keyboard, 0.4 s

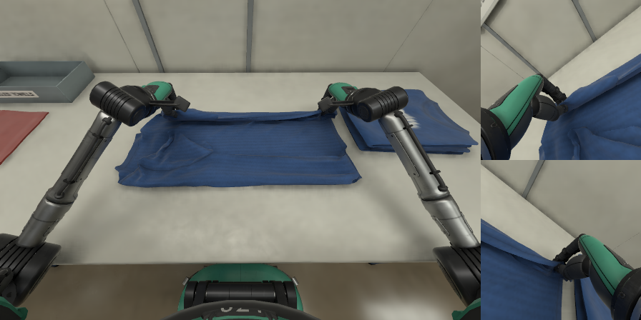R 276 365 462, 1 93 36, 0 -36 93, 0, tips 14 38 125, 25 48 125, 7 51 126, -10 43 56, -22 42 51. L -200 337 419, 0 94 34, 0 34 -94, 0, tips 15 -37 125, 24 -52 126, 7 -51 126, -10 -43 56, -22 -42 51. Base. Head 0 43. Camera 1212, 0 82 57, 100 0 0

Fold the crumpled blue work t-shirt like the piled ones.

R> f4 s10 i2 L> f14 s20 i2
